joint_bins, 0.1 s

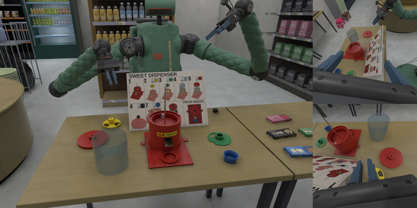R joints 8 63 16 143 -116 89 33, 571 -416 244, 69 12 -72, 16 -99 0, 14. L joints 68 36 -28 120 -77 85 -29, 631 77 457, 9 -81 -58, -93 14 -34, 110. Torso joints 543. Camera 1517 -506 556, -86 28 -42, 31 95 -1

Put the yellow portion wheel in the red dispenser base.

128 128 128 128 128 128 128 39 128 128 128 128 128 128 128 255 128
